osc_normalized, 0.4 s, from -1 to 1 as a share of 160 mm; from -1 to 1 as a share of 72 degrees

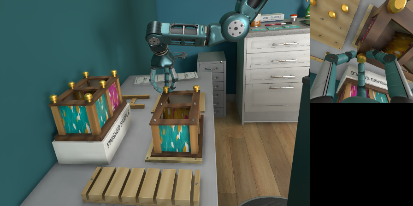R 348 366 154, -1 0 -100, -82 57 1, 30, tips 0 -24 152, 20 11 152, -20 12 152. Base. Camera -560 735 525, 86 -30 -40, -37 -92 -11

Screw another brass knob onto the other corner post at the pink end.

[0.002, -0.003, -0.003, 0.002, 0.002, 0.660, 0.59, 0.000, 0.013, 0.000, -0.011, -0.003, -0.001, 0.009, -0.009, 0.000, 0.000, 0.000, 0.000]
